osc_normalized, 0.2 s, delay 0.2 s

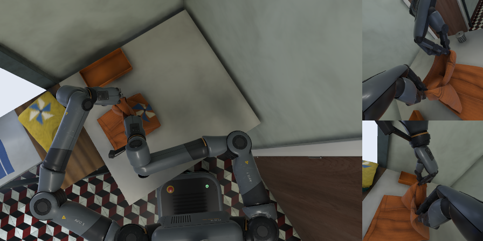R 481 221 958, 0 17 -99, 100 4 0, 0, tips 14 39 123, 24 49 124, 6 52 125, -13 48 121. L 602 279 952, 17 0 -99, -3 100 0, 0, tips 13 -45 122, 24 -50 125, 6 -51 126, -13 -48 121. Base. Camera 352 25 2049, 13 -1 -99, -9 -100 0

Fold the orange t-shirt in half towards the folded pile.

[-0.067, 0.119, -0.149, -0.019, 0.001, 0.033, 1.00, 0.000, 0.000, 0.000, 0.000, 0.000, 0.000, 0.000, 0.000, 0.000, 0.000, 0.000, 0.000, -0.058, 0.111, -0.137, 0.000, 0.019, 0.000, 1.00, 0.000, 0.000, 0.000, 0.000, 0.000, 0.000, 0.000, 0.000, 0.000, 0.000, 0.000, 0.000, 0.000, 0.000, 0.000]
